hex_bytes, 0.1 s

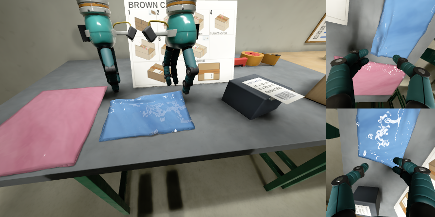R 43 152 286, 4 99 -15, -40 16 91, 56, tips 0 -37 146, 12 36 147, -12 36 147. L -140 155 299, 3 99 -16, 40 -16 -90, 55, tips 0 37 145, 12 -36 146, -12 -35 147. Base. Head -7 40. Camera 235, 0 65 76, 100 0 0

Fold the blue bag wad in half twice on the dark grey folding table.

8267A780B7E87F07218E380080080080080080080080080080B7F67FE80C80F71B902800800800800800800800800800800800800800800
